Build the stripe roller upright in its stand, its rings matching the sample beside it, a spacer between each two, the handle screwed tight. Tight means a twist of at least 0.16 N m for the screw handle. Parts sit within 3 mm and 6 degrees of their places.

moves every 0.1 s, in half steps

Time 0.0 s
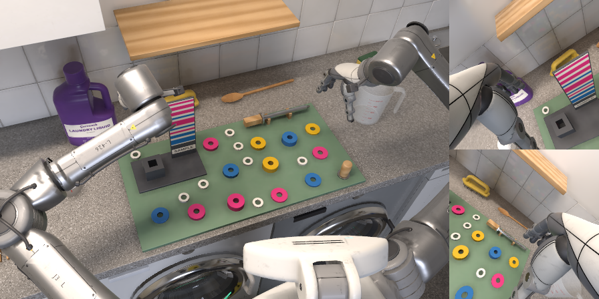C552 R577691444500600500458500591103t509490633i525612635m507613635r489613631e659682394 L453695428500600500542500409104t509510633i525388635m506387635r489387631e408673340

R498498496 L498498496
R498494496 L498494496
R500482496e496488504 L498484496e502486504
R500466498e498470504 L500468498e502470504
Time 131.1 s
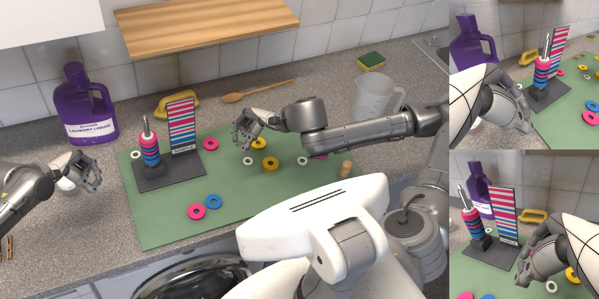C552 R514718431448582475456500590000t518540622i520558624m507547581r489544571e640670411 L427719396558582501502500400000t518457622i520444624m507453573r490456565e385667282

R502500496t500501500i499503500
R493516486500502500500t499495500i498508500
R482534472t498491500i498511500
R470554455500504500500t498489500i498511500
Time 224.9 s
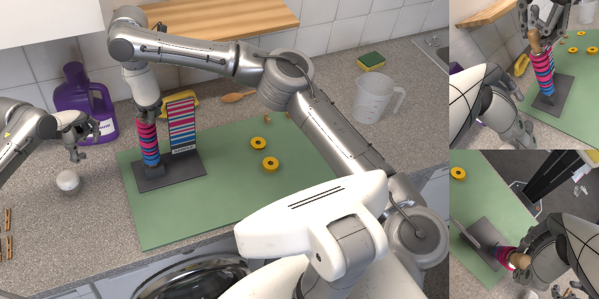C552 R454689434473589538540546421025t515530633i526570634m506573635r489544568e536644409 L423703410525597492468500405023t515477622i517422624m507452580r489456571e388661303

R494498493499614502500t503532488i498485495m499483493r500500497
R495498497502614501500t503531489i498486496r500500497
R494498499502614501500t502529490i498487496m500484494r500501497e495492491
R495500502501616503500t502526492i498489497m500486495r500501497
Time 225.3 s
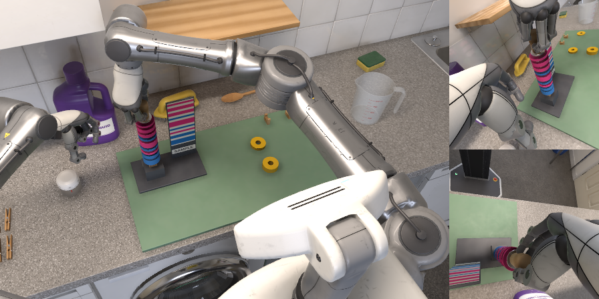C552 R453689434511589545468546417025t515530634i526570634m506573635r489544565e535641408 L422704409525597492468500405023t515477622i517422624m507452580r489456571e388661303

R496500503504614502500t501523493i498490497m500488496r500501497
R497500505504614502500t501520494i498491498m500489496r500501497e496486494
R499500506502614501500t500519494i498492498
R500500509502616501500t500518495i498493498m501490497r500501498
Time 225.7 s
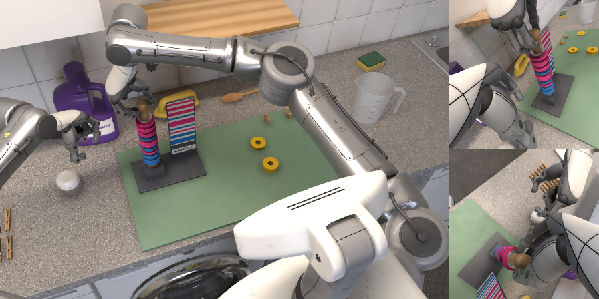C552 R453689434538589526420546461025t515529634i526570635m506573635r489545561e536638407 L422703410525597492468500405023t515477622i517422624m507452580r489456571e388661303

R503500508503614499500t500517495r500501499e492484489
R505500509503614499500t500518495
R507500508503614499500t500519494
R510500507503614499500t500520494i499492498m500489496e489484486
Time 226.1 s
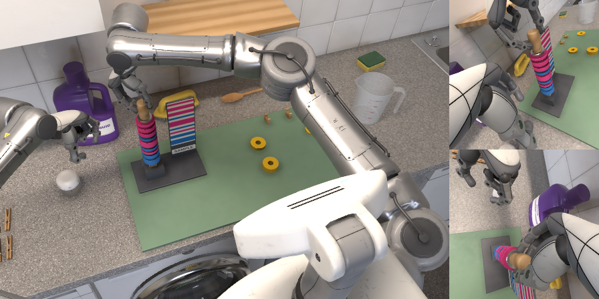C552 R453689435545589489418546534026t515529634i526570635m507573635r489546560e536634406 L422704410525597492468500405023t515477622i517422624m507452580r489456571e388661303

R513500506501614498500t500520494e486482482
R513500506501614498500t500521494i498491498e483490483
R514500504501608498500t500521494e485492484
R511498501501568498500t500521494
